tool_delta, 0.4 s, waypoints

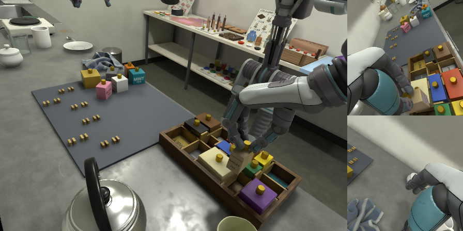R -342 177 1085, 0 100 0, -76 0 -64, 119, tips 21 -14 152, 30 130 154, 6 130 155. L 184 285 345, -3 100 1, 84 3 -55, 6, tips 21 -43 153, 34 -69 155, 8 -70 154. Base. Camera 1339, 6 56 82, 99 -10 0

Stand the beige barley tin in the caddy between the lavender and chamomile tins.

R499500500t500500500 L492516520499501504494t500492498i500503499m500504498 B500500500
